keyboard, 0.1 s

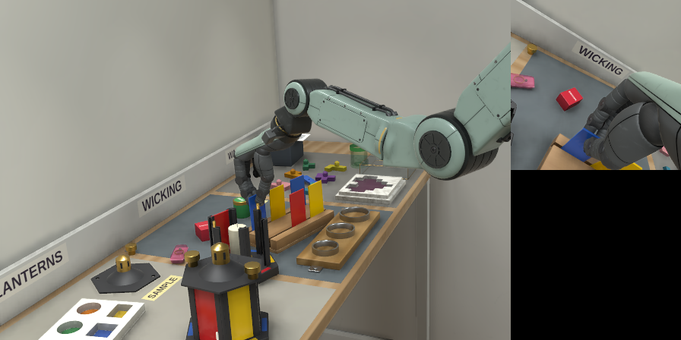R -34 463 1306, -5 100 4, -72 -6 69, 0, tips 20 46 148, 30 63 149, 8 64 149, -14 49 75. Base. Camera 562, -2 29 96, 100 8 0

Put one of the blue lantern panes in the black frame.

> r8 e1 ring 0 0 -2
